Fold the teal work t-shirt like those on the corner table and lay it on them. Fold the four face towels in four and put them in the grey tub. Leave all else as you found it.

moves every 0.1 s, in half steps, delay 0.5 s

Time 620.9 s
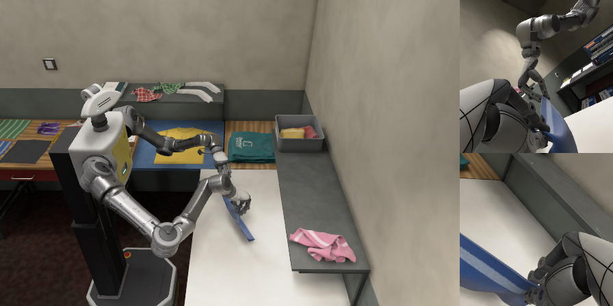C537 R509805537495600498594505534000t517541635i526554636m504553636r489551632e439758455 L490804589521582447470557576000t518455634i528442637m507442636r489446629e402810672

R461530485t504534484 L461530485t504468484
R459530487t504534484 L461530487500500502500t504468484
R461530487498500504500t504534484 L461528487t504468484
R465526488499500508500t504534484 L465526488t504468484
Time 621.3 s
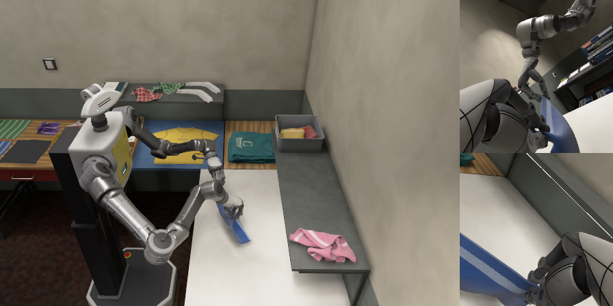C537 R501812534496600498594505534000t517541635i526554636m504553636r489551632e433762450 L482811587521582447470557576000t518455634i528442637m507442636r489446629e393814670

R469526490497500510500t504534484 L465526488t504468484
R469526490497500510500t504534484 L465526488t504468484
R467524490497500510500t504534484 L467524488t504468484
R467524488495500510500t504534484 L465524488t504468484
